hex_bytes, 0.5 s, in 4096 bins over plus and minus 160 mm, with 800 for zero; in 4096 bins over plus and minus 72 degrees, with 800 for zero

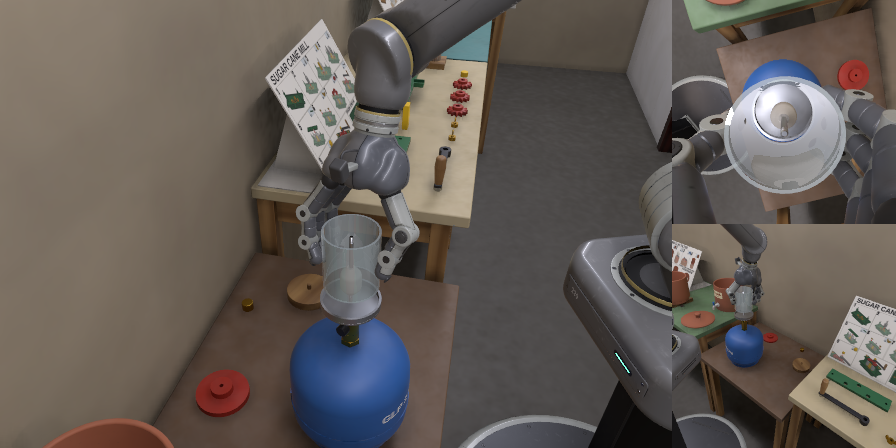R 20 496 609, -16 95 -27, -85 1 52, 76, tips 0 -51 176, 30 40 178, 0 49 178, -30 39 178. Base. Camera 865, 0 59 81, 100 1 0

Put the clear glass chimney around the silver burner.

7A9802909800800800996800800800800800800800800800800800800800800800
